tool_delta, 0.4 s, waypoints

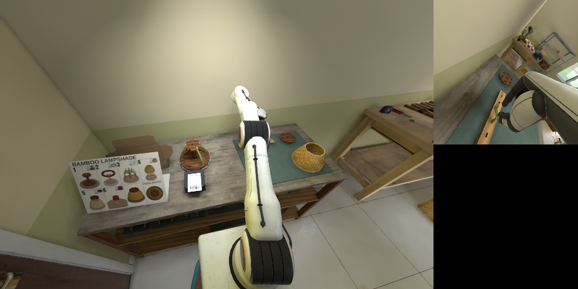R 275 650 831, 5 100 -8, 98 -3 21, 5, tips 22 47 176, 22 86 178, 9 62 106, -14 57 94, -30 55 84. Base. Camera 823, 0 71 71, 100 0 0

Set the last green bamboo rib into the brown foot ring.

R498506549499500502500i500500500m499500500r500500499l500500499 B500500500
